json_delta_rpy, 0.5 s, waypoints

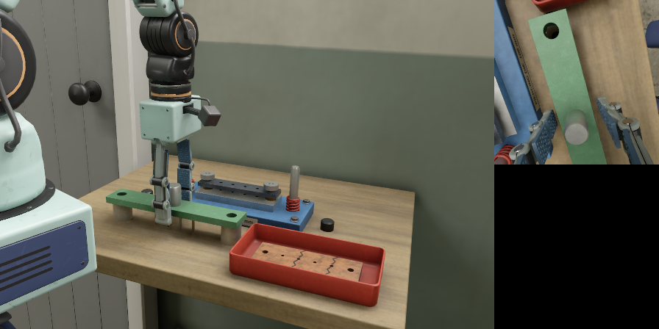R 335 34 47, 1 0 -100, -95 -31 0, 60. Base. Camera -134 -499 355, 74 59 -31, 63 -77 3

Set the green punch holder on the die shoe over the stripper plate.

{"arm": {"position": {"x": 0.0, "y": 0.0, "z": -0.1}, "rotation": {"roll": 0.0, "pitch": 0.1, "yaw": -0.1}, "grip": 0.24}}
